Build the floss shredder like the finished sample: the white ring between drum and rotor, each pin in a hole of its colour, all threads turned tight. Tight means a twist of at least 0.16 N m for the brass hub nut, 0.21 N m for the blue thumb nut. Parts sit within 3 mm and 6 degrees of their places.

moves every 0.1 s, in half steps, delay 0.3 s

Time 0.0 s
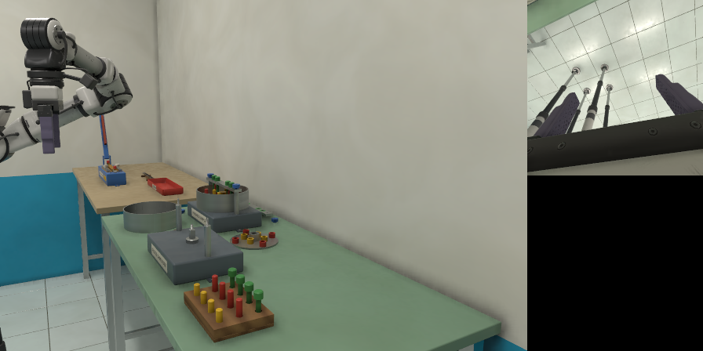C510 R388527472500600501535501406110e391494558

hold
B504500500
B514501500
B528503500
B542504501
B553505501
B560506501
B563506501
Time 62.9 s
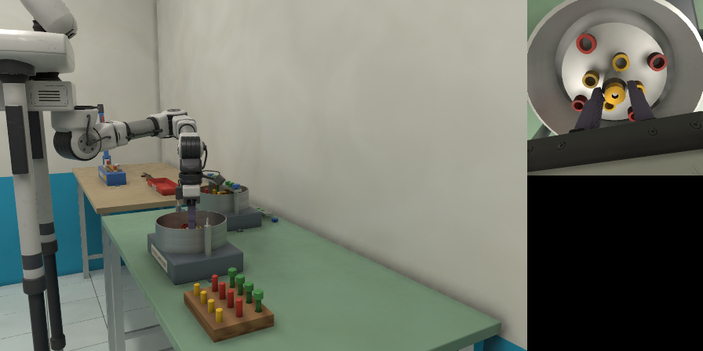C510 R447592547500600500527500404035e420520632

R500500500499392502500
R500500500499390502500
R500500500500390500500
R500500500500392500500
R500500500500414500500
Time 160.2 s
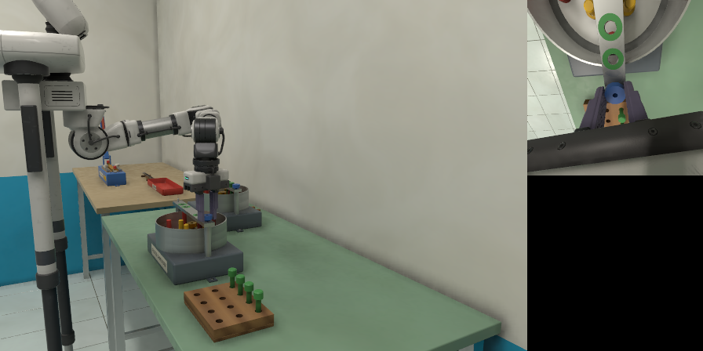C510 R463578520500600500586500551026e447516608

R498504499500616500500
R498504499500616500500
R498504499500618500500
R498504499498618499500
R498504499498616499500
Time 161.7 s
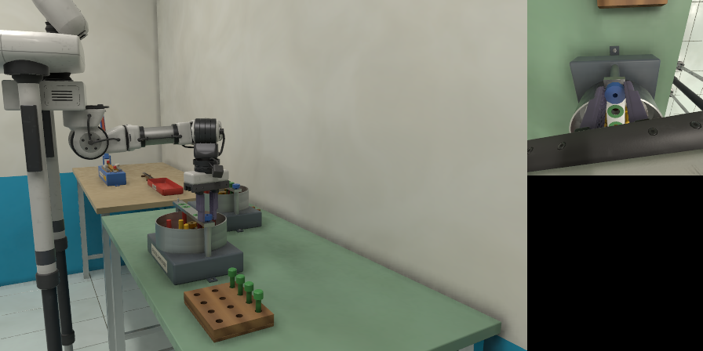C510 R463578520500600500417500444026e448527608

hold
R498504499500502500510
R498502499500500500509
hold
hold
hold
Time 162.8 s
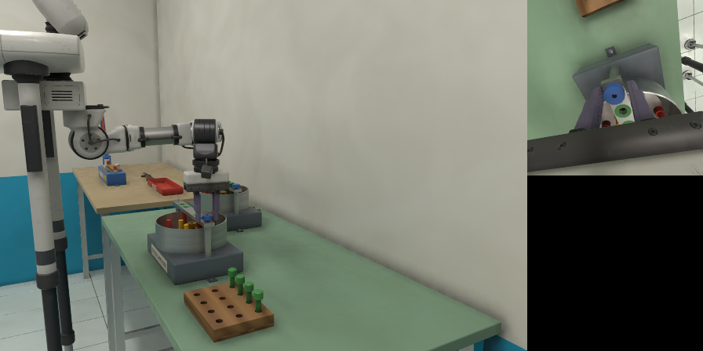C510 R462579519500600500407500463035e448527608

R502500501499390502500
R500500500499390502500
R500500500499390502500e500496500
R499500502502392501500
R500500500502392501500
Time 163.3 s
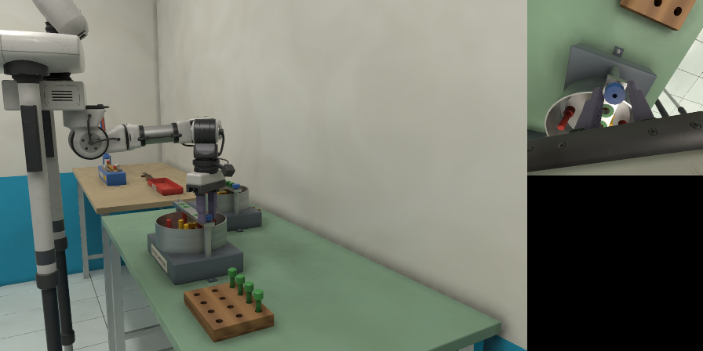C510 R463579519500600500460500408035e448525608

R500500500500390500500
R500500500500390500500
R500500500500390500500
R500500500500392500500
R500500500500392500500e498492499
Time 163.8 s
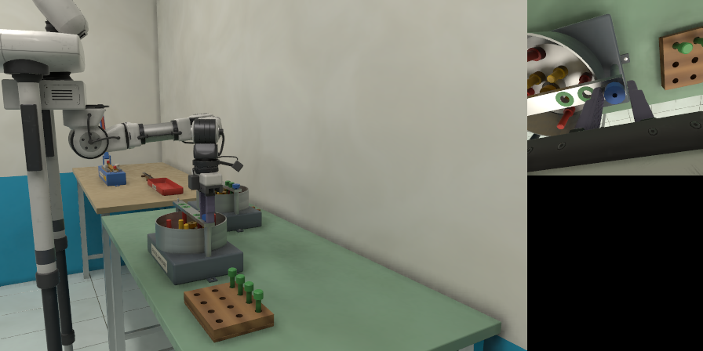C510 R463579520500600500555500416035e448523608

R500500500499390502500
R500500500498390501500
R500500500500390500500
R500500500500392500500
R500500500500392500500e499486498
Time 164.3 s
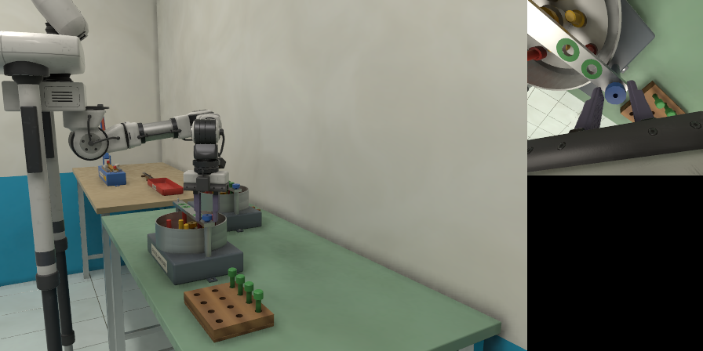C510 R463579520500600500600500499035e448520608

R501500502500390500500
R500500500500390500500
R500500500500390500500
R500500500499392502500
R500500500499392502500e497484497
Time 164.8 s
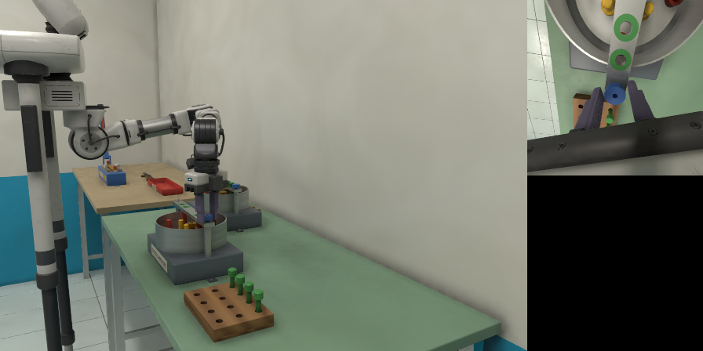C510 R463579520500600500557500582035e447515608

R500500500500390500500
R500500500500390500500
R500498500500392500500
R500500500499392502500e497482497
R500500500499398502500
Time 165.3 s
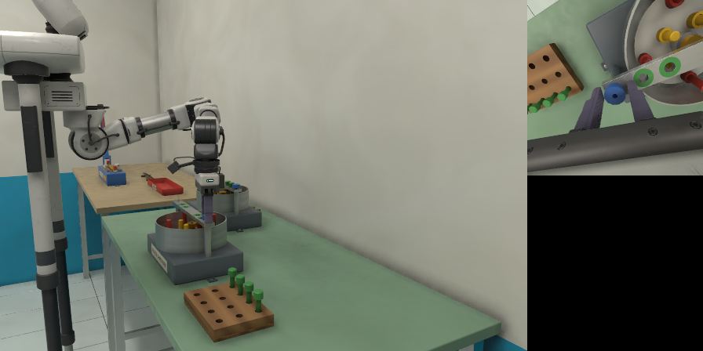C510 R463579520500600500463500593035e446510607

R502500501500434500500
R500500500500474500500
hold
R500500500500500500480
hold
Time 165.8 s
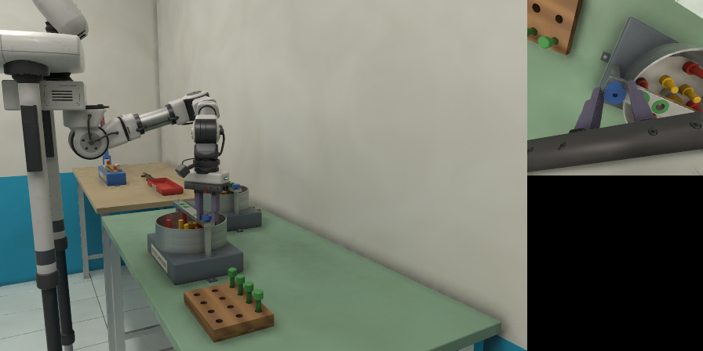C510 R463579520500600500408500540035e445505607

hold
hold
R500500500500508500500
R500500500500544500500
R500500500500584500500
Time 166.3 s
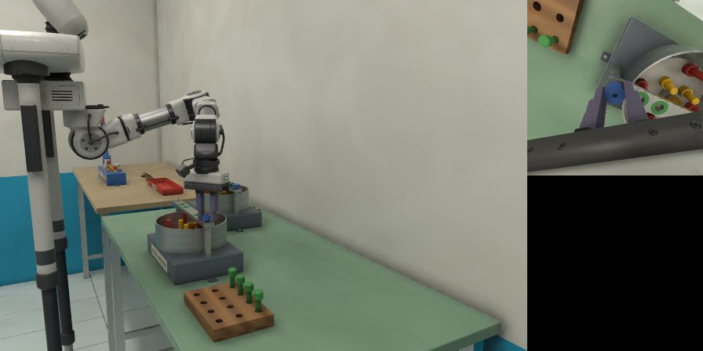C510 R463579520500600500408500540026e445505607

R500500500500606500500
R500500500500610500500
R500500500501610498500
R500500500501610498500
R500502500500610500500e505528503
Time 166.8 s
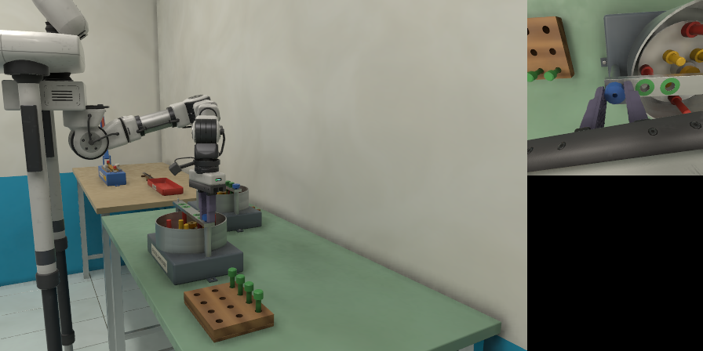C510 R463579520500600500446500584026e445508607

R500502500500612500500
R500502500500612500500
R500502500500610500500
R500502500500610500500
R500502500500610500500
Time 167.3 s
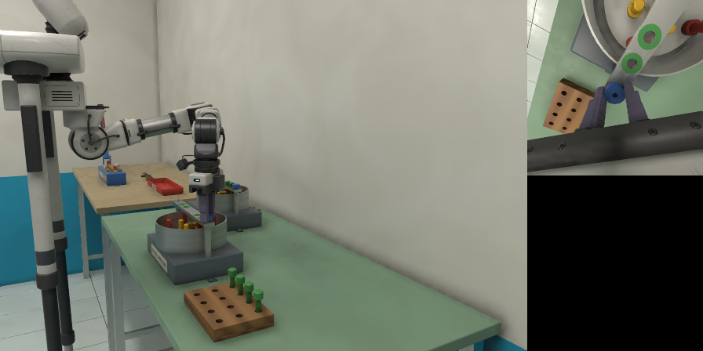C510 R463579520500600500542500591026e447514608

R500502500498610499500
R500502500498610499500
R500502500501610498500
R500502500501610498500
R500502500500612500500
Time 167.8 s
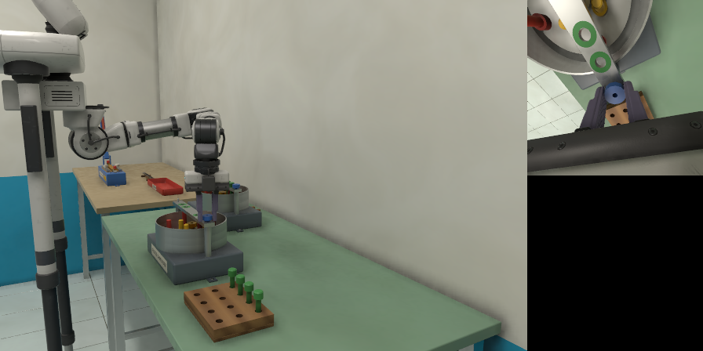C510 R463579519500600500599500515026e447518608

R500502500498612499500
R500502500498610499500
R500502500500610500500
R500502500501610498500e502518501
R500502500498610499500
